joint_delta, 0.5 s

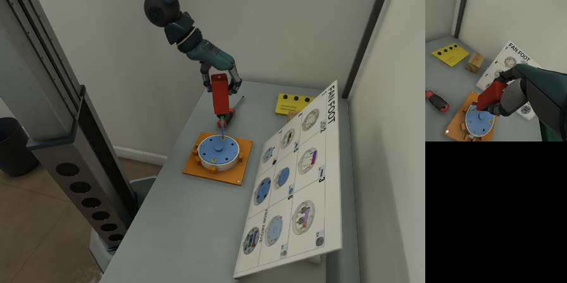R joints 25 68 136 -62 10, 371 -119 227, 6 9 -99, 84 -54 0, 36, tips 4 20 123, 24 68 125, 8 75 125. Torso joints 956. Base. Camera 248 -704 632, 11 69 -71, 98 -21 -5

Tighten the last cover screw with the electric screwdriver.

R505489507509463485t517513499i499496499m498490498 B500500500
